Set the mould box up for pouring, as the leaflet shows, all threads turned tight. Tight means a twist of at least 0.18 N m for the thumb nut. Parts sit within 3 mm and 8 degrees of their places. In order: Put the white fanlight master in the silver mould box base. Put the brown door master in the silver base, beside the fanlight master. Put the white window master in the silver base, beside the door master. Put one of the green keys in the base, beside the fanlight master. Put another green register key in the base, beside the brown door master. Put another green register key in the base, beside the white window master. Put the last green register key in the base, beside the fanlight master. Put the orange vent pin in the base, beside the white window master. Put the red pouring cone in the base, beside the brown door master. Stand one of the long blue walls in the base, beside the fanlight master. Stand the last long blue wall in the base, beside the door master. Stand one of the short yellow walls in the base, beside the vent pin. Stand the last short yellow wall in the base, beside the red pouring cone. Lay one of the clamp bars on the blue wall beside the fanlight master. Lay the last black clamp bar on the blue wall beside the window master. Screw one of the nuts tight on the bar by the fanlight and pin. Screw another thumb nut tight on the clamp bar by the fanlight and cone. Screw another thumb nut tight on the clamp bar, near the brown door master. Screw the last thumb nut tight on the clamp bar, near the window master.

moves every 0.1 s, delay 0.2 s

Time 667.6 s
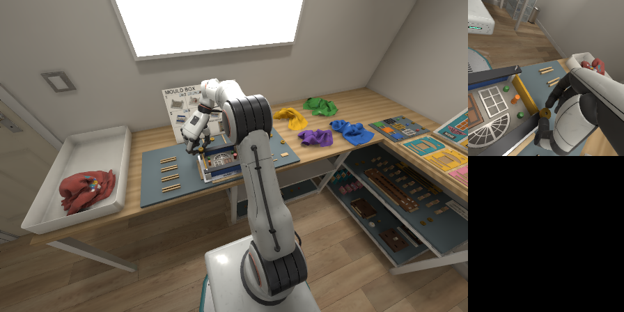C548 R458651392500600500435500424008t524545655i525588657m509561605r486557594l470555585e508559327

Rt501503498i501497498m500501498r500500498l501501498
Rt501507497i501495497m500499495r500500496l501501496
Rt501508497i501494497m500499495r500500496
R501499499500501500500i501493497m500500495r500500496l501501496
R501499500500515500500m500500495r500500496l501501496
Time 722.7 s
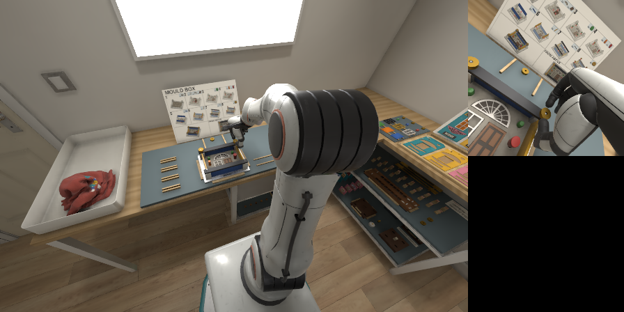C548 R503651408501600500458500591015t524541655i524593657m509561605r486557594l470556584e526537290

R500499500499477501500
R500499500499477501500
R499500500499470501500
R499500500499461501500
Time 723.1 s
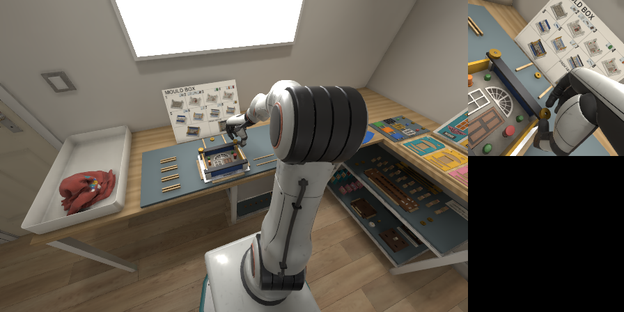C548 R502651408501600500427501568015t524541655i524593657m509561606r486557594l470556584e528539297

R500500500499455500500i500499499
R500500499499453500500t500503499i500496498m500500499r500500499l501500499
R499500498498451500500t500500499i500499500m500501500r500499500l501500501
R499501498497450500500t500502499i500498499m500500499r500500499l501500500
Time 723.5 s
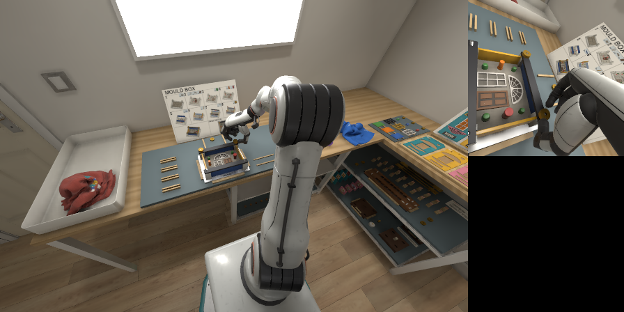C548 R501650408501600502401501511014t524541655i524592656m509561605r486557594l470556584e530546313

R500501498497450500500t500504499i500496499m500500496r500501496l500500497
R500501499498463500500t501506499i501494498r500500496
R500500499498484499500m500500495r500500496l501500496
Rt500498501i500503501m500500503r500500503l500500503
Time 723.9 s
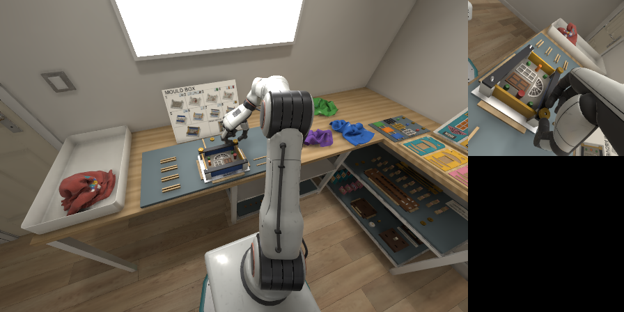C548 R501651407499600502414501449009t524544654i525588655m509561602r486558591l470556582e528558329

Rt499496502i499504502m500500503r500500503l500500503
Ri499505502
Ri500501501m500501502r500500502l500500501
Rt500505500i500496500
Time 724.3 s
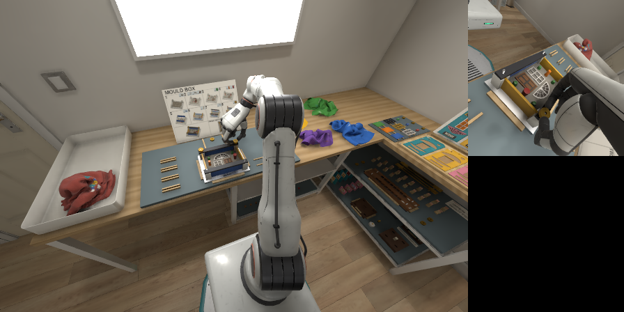C548 R501651407500600501418501443011t524543655i525590657m509561603r486557592l470556584e527560331

Rt500508499i500494499
Rt500506499i500494499
Rt500499499i500498500
Rt501501498i501497498r500500499
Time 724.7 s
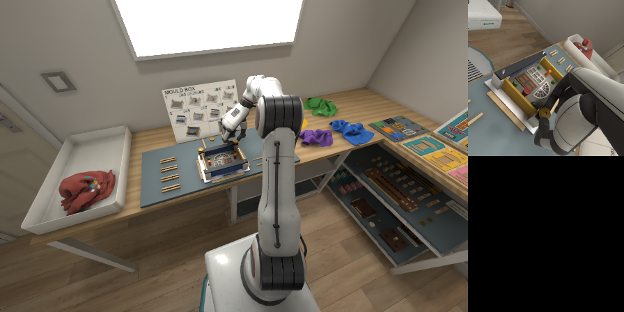C548 R501651407501600500418501443008t524546656i525587657m509562605r486557594l469556584e527560331

Rt501505497i501495497m500500496r500500496l501500497
R500499499500504500500t501508497i501493497l501501496
R501499499500522500500m500500495r500500496
R502499499500540500500i501494498m500500495r499500496l501501496
R502499499500548500500t501508498r499500496
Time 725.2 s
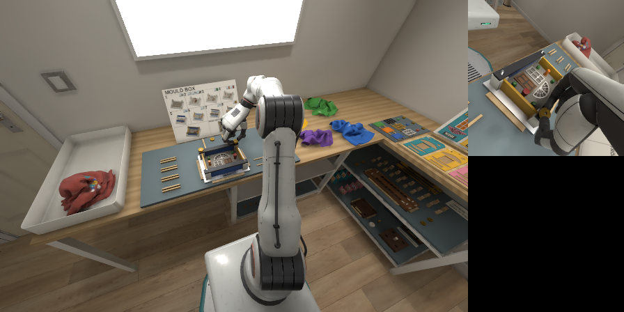C548 R501651407501600499407501462007t524546654i525585656m509562600r486557589l470557580e528558328

R502499499501550500500m500500496r500501496l500501497
R501499499502549500500m500500496r500501496l500501497
R501499498503548500500
R501499498503546500500t502507497m500500496r500501496l500501497
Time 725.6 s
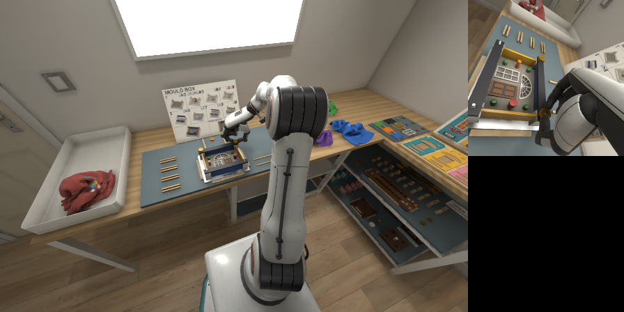C548 R502651408501600498403502526007t523546655i525585656m509562595r486558585l470558577e530545311

R501499498502538500500
R501499498502529500500m500501497l500501497
R500499498502525499500m500502498r499502498
R500499498501523499500
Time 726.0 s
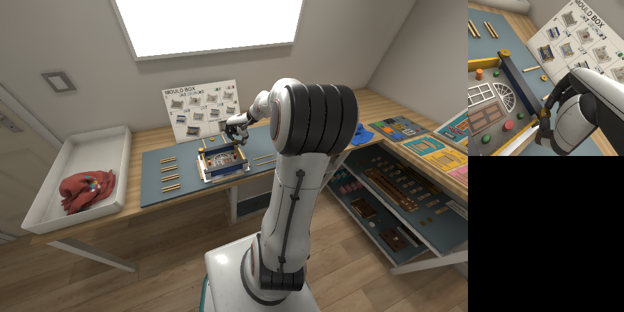C548 R502651407500600499437501577007t524546654i525586656m509563590r486559581l469559573e528539296

R500499498501523499500
R500499498501520499500
R500500498501517499500
R500500498501515499500
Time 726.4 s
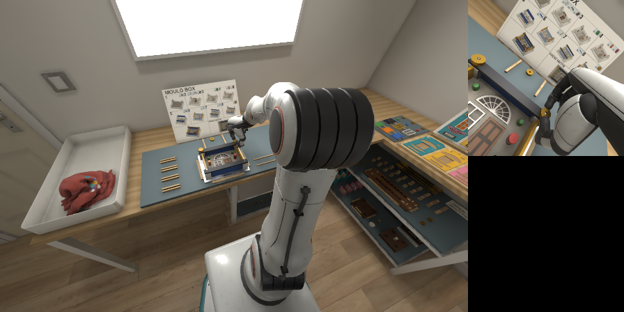C548 R503651407499600499464500593007t524546654i525586656m509564589r486560580l469559572e526537289

R500500498500515499500
R500500498500515499500
R500500498500515499500
R500499499501514499500
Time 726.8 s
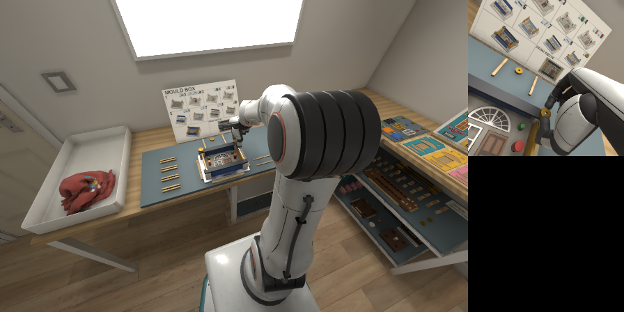C548 R502651407499600500486500599007t524546654i525586657m509564589r486560580l469559572e525536286

R500499499501515499500
R500499499500517499500
R500500499500518499500
R500499499500518499500
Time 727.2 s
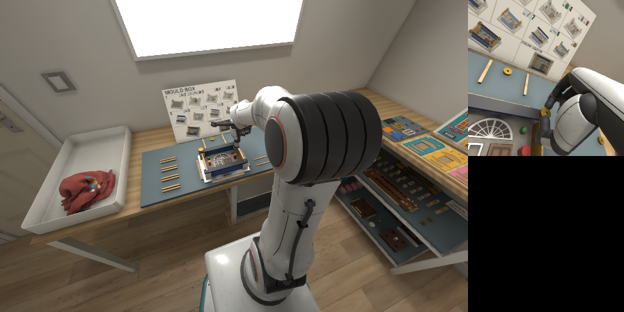C548 R502651407499600500506500600007t524546654i525586657m509564589r486560580l469559572e524536285

R500499499500518499500
R500500499500519499500
R500499499500521499500
R499499498500531499500
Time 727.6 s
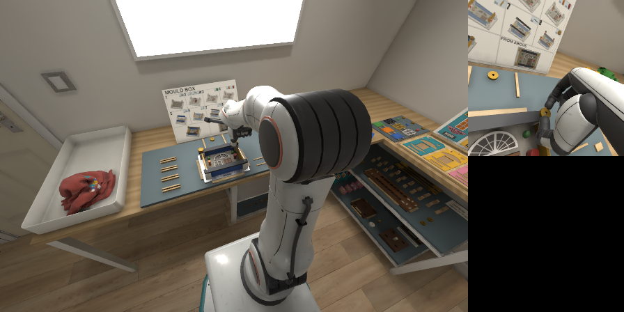C548 R502651406499600500537501593007t524546654i525586657m509564589r486560580l469559572e522537287

R499500498500542499500
R499500499500547498500i501492496r500501499
R499500499499549498500
R499500499499549499500
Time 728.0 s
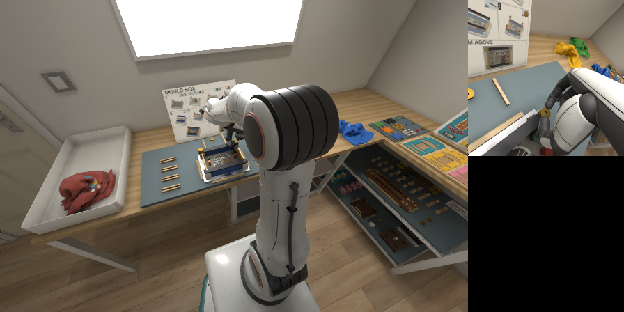C548 R502651406499600501579500562007t524547654i525586657m509564589r486560580l469559572e516540297

R499500499499550499500
R499500499499553499500
R499500499499554500500
R499500500499554500500
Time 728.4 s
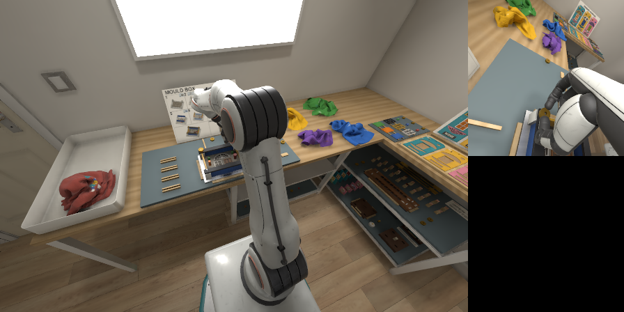C548 R502650406500600501600500490007t524546654i525585656m509564589r486561579l469559572e508550315

R499501500499557501500
R499501500499557501500
R499501501499557501500
R499501501500557501500t501506499i501494498
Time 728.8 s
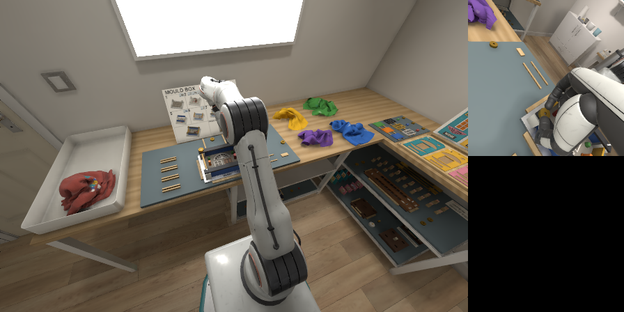C548 R502650406501600501559500419007t524546654i525585656m509564589r486561579l469559572e508565333

R500501501500553501500t500502499i500498499
R501501501500546502500t500499500i500501500
R501501500500535502500t500499500
R501500499500503502500t500498500i500502500
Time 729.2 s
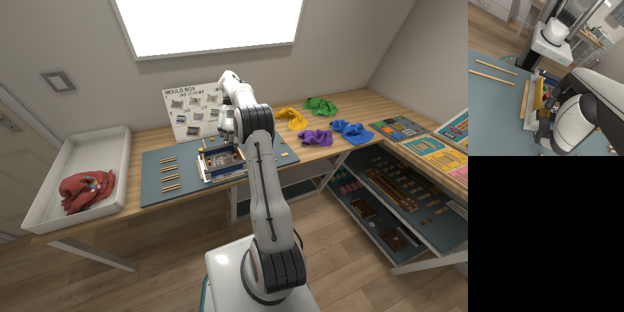C548 R501651407502600500485500401008t524545654i525586656m509564589r486561579l469559572e516571340

R500499498500474501500t500498500i499503500
R499500498500458501500t500496500i499505500m500499502r500499501l500499501
R500500498500448500500t500496500m500499507r500499505l501498505
R501500498500443499500m500499508r500498505l500498504
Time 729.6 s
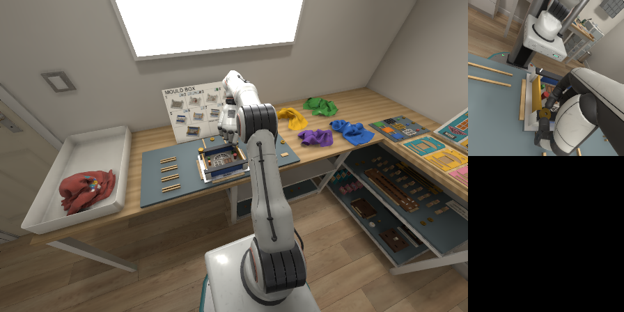C548 R501651406500600500518500402014t524542654i525590656m509564591r486560580l469559573e514571339

R501498497500442499500t500500501i500501500m499500509r500498509l501498508
R502498498500442499500m499499508r500499506l500499505
R502498499500443499500t500501500m500499507r500500505l501500504
R502498499500444499500m500499504r500500503l501500502
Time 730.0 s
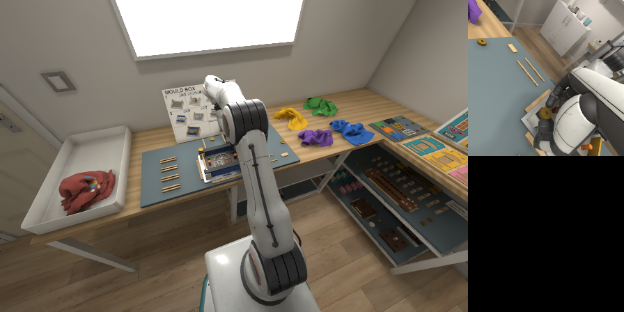C548 R502651406499600500580500440016t524540655i524592656m509563601r486558589l469556580e507560328

R502498500501446499500m500500502r500500503l501500502
R501497500501446499500r500500503l500500502
R501498500501448499500r500499502l500499502
R501498500501449500500
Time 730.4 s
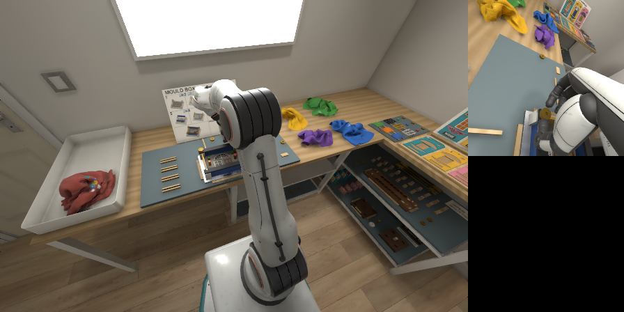C548 R502651406500600499598501518015t524541654i525592656m509562605r486558592l469556583e510546309

R501498500501450500500l501499501
R501498500501451500500
R501498499501456501500
R501498500502467501500
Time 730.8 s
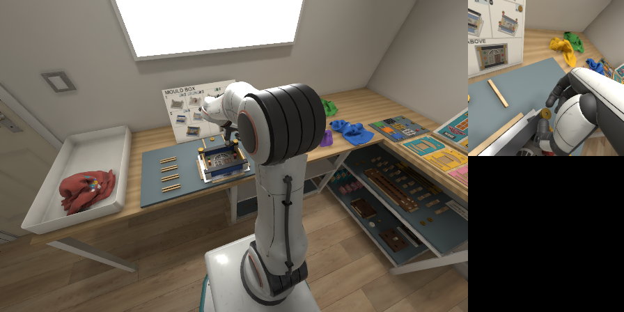C548 R502651407501600498560501580015t524541654i525592656m509562605r486557594l470555584e519538293

R501498500502477501500
R501499500501480501500
R501499500500481501500
R501498500500482501500
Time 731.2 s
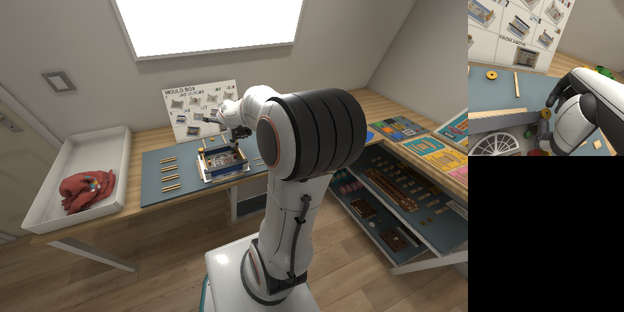C548 R502651407500600499519501598015t524541654i525592656m509562605r486557594l470555584e523537287

R501499500501482501500
R501499500501483500500
R501499500500484500500
R500499500500485501500
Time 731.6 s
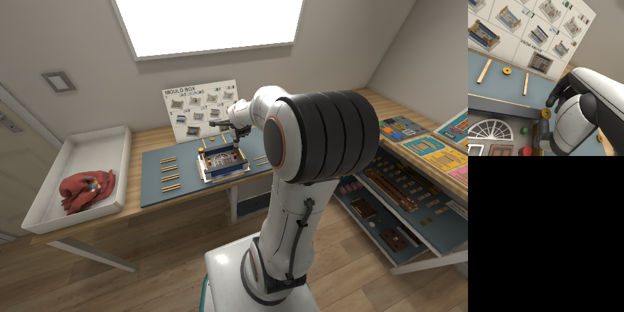C548 R502651407501600500496500600015t524541654i525592656m509562605r486557594l470555584e524536286

R500500500500485501500
R500500500500485501500
R500499500500485501500
R501499500500486501500
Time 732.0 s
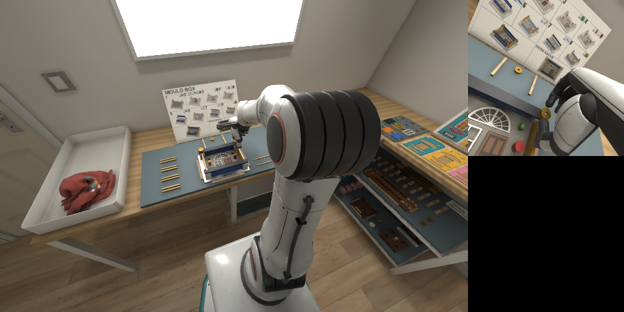C548 R502651407501600500471500596015t524541654i525592656m509562605r486557594l470555584e525537287

R500499500500484501500
R500500500500480501500
R500499500500477501500
R500499500500477501500
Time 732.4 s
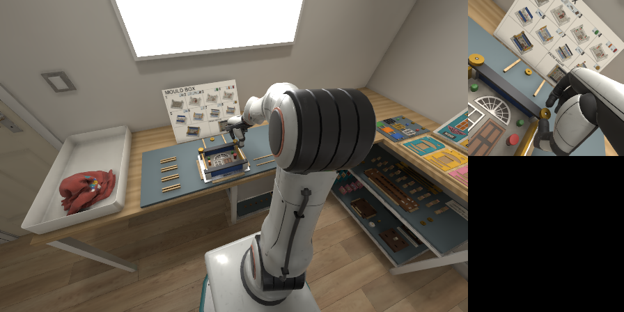C548 R502651407501600500450501587015t524541654i525592656m509562605r486557594l470555584e527537291

R500500500500477500500
R500500500499472500500
R500499499499464500500
R500500499499457501500t500502500i500498500
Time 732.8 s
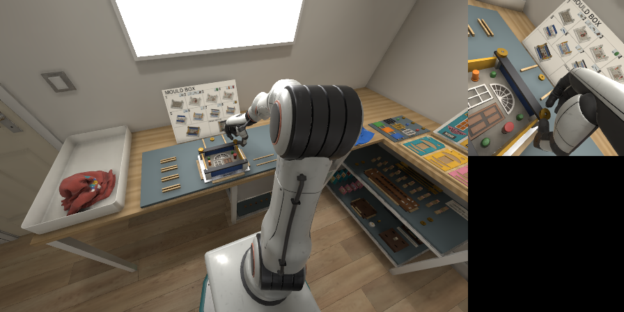C548 R502651408502600501418501557015t524541654i525592656m509562605r486557594l470555584e528540299

R499501499499453501500
R500501499498451500500t500501500i500499500
R500500499498450500500t500501499i500498499
R500501498498450499500t501504499i501496499m500500497r500501497l500501497
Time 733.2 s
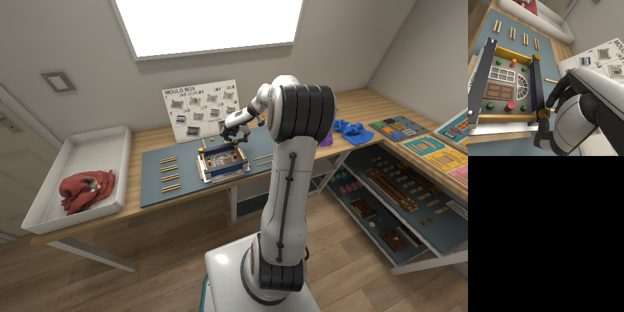C548 R501650408500600502401501488013t524542654i525591656m509562605r486557594l470555584e530548317

R500501498498458499500t501500500i500499500m500500501r499500500l500501500
R499500499497477499500t500502500i500497500m500500499r500500499l500500499
R500500499t499499501i499501501m500500502r500500502l500499502
hold
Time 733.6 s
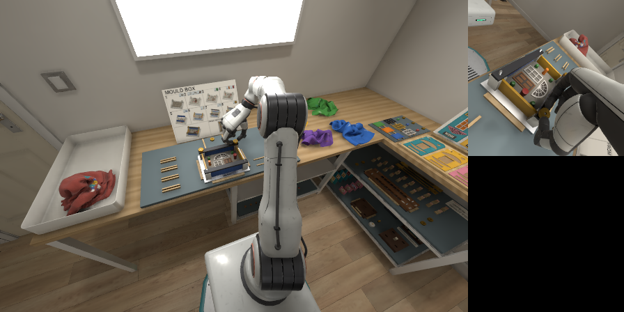C548 R501650408499600502418500443010t525544654i525589656m509561604r486557593l470556583e527559330

Rr500500501
Rt500499500
Rt500502500i500498500
Rt501505500i501495500
Ri501495500
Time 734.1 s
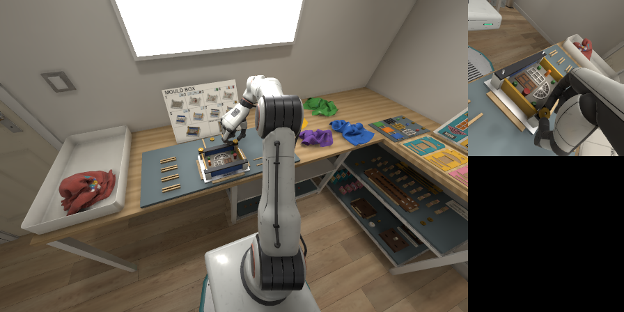C548 R501651407500600500418500443011t524543655i525590657m509561605r486557594l469555585e527560331

Rt500499500i501494500
Rt500500499i500498499
Rt500504498i500496498m500500498r500500498l501501498
Rt501508497i501495496m500500495r500500496l501501496
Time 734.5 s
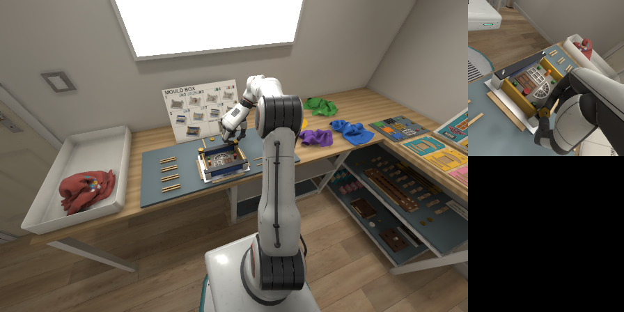C548 R501651407500600500418500443008t524544655i525586658m509561605r486557594l469555585e527560331

Rt501508497i501494496r500500496
R500499499500501500500t501508497i501493497m500500495r500500496l501501496
R501499499501517500500m500500496r500500496l501501496
R501500499501537500500m500500496r500500496
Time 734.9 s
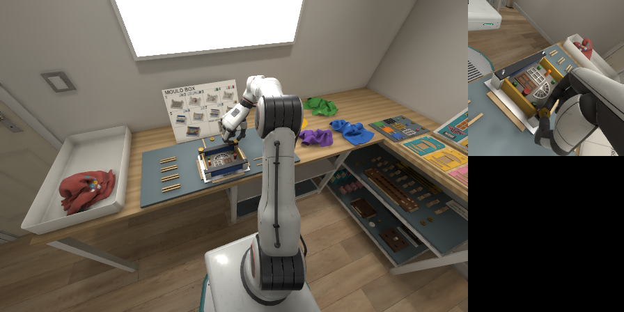C548 R501651407501600500418500443006t524546654i525585656m509561600r486557590l470556581e527560331

R502500499501547500500m500500496r500501496l500501497
R502500499501550500500m500500496r500501496l500501497
R502499498501551500500m500500496r500501496l500501497
R502499498502548500500m500501496r499501496l500501497
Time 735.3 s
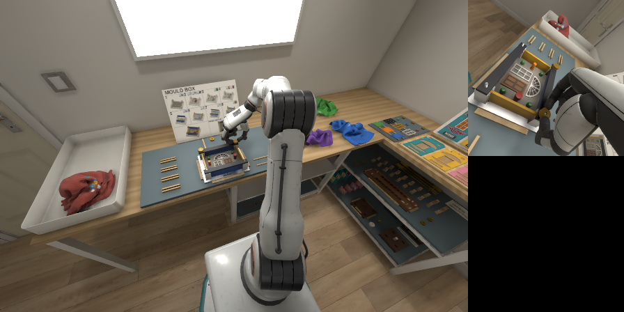C548 R501651408502600499400502504006t524546654i525585656m509562594r486558584l470558576e530549317

R502500498503546500500
R501499498503540500500
R501499498502531500500m500502498r500502499l500501499
R500499498502525499500
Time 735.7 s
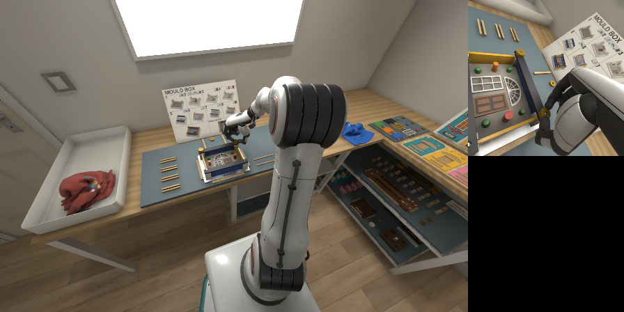C548 R502651408501600498421501561007t524546654i525585657m509563590r486558581l469559573e528540299

R500500498501523499500
R500500498501522499500r499502499
R501500498501521499500
R500500498501518499500
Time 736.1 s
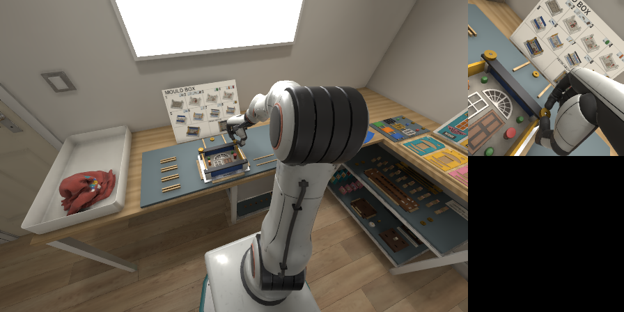C548 R503651407500600499453501588007t524546654i525585657m509564589r486560580l469560572e527537291

R500500498500516499500
R500500498500515499500
R500500498501514499500
R500500498501514499500
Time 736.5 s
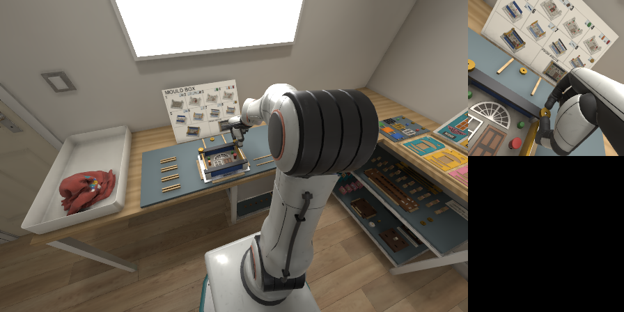C548 R503651407500600499476501597007t524546654i525586657m509564589r485561579l469560572e525537287

R500500498500515499500
R500500498500515499500
R500500498500516499500
R500500499500518499500
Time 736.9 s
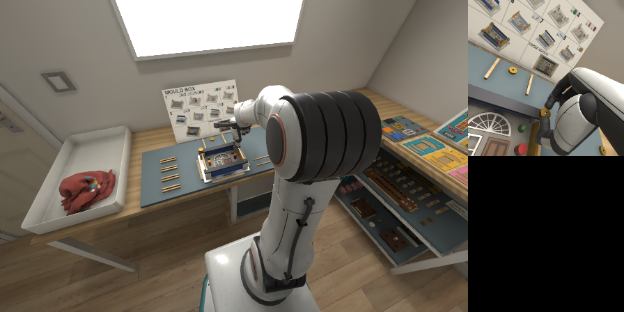C548 R502651407500600500497500600007t524546654i525586657m509564589r485561579l469560572e524536285

R500500499500519499500
R500500499501519499500
R500500499501519499500
R500499499500520499500
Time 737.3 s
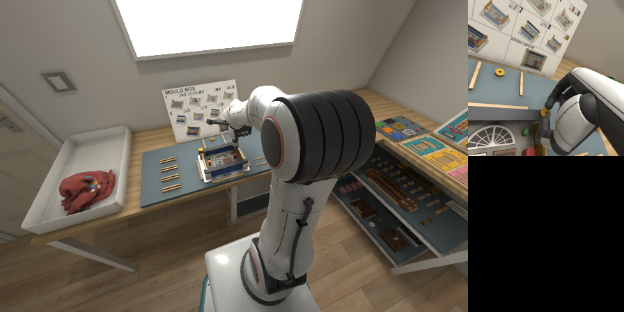C548 R502651407500600499521501598007t524546654i525586657m509564589r485561579l469560572e523537286

R499500499500529500500
R499500498500540499500
R499500498500547499500
R499500499499550499500
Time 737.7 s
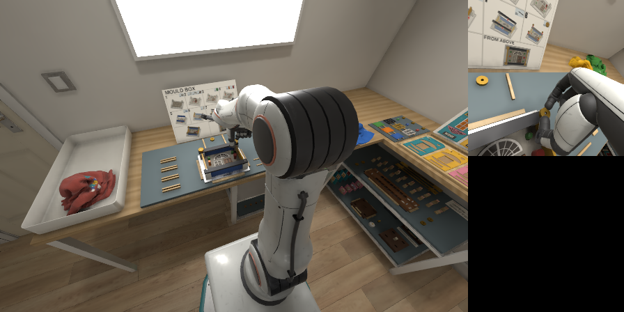C548 R502651406499600500563501577007t524546654i525586657m509564589r485561579l469560572e519538292

R499500499499550499500
R498500499499552499500
R499500499499553499500
R499501499499553500500
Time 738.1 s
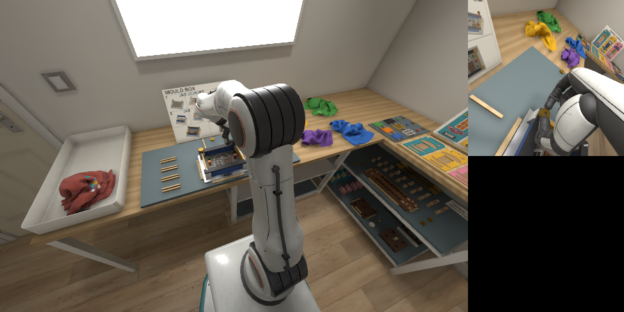C548 R502651406500600501598500522007t524546654i525585657m509564589r485561579l469560572e509547310

R499501500499555500500
R499501500499557500500
R499501500499558501500
R499501500499559501500
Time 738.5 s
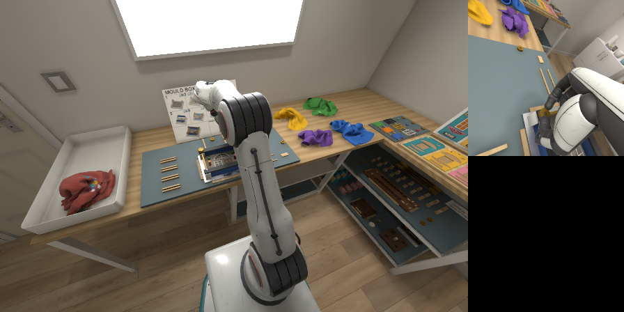C548 R502650406501600501577499436007t524546654i525585657m509564589r485561579l469560572e506561329

R500501501500558501500t502506498i501494497
R500501501500552502500t501502499i501497499
R501501500500546502500t500499500i500501500
R501500500500537502500
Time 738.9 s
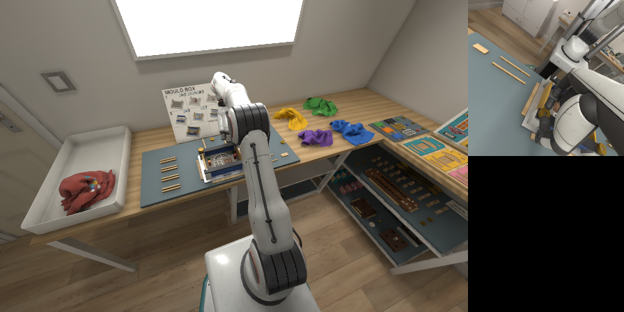C548 R501651406502600500503500400007t524546654i525585657m509564589r485561579l469560572e514571339

R501500499500508501500t500499500i499502500
R501500499500476501500t500498500i499503500
R499500498500459501500t500495501i499505500m500500501r500500501l500500501
R499500498500449501500t500495501i499505500m500499507r500499502l500500504
